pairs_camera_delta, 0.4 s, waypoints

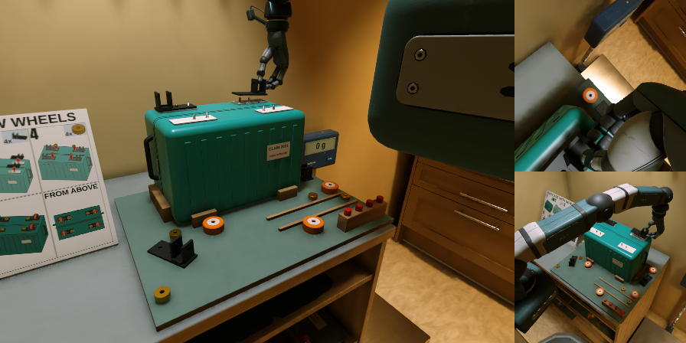R 18 -258 834, -50 87 -1, 65 38 66, 9, tips 16 35 124, 21 59 125, 4 58 125. Base. Camera 399, 1 -91 -41

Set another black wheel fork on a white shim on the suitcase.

position x=+0 y=+12 z=+4 rotation rx=+0.2 ry=-0.1 rz=+0.3 grip=-1 thumb thumb_x=+0 thumb_y=+0 thumb_z=+0 index index_x=+0 index_y=+0 index_z=-1 middle middle_x=+0 middle_y=+0 middle_z=+0 | base forward=+0 left=+0 turn_left=+0.0
